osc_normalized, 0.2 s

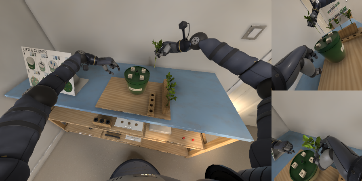R 669 -168 275, 0 77 -64, 100 0 0, 0, tips 17 37 106, 20 52 108, 6 44 68, -10 41 60, -22 41 54. L 696 93 149, 7 -45 -89, -15 88 -45, 22, tips 15 -21 124, 15 -73 125, 6 -43 74, -10 -40 66, -21 -39 59. Camera 129 -6 562, 67 -5 -74, -8 -100 0

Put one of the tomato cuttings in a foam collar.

[0.064, 0.267, 0.044, -0.003, -0.010, -0.133, 1.00, 0.000, 0.000, 0.000, 0.000, 0.000, 0.000, 0.000, 0.000, 0.000, 0.000, 0.000, 0.000, 0.000, 0.000, 0.000, 0.000, 0.000, 0.000, 0.000, 0.000, 0.000, 0.55, 0.000, 0.000, 0.000, 0.000, 0.000, 0.000, 0.000, 0.000, 0.000, 0.000, 0.000, 0.000, 0.000, 0.000, 0.000]
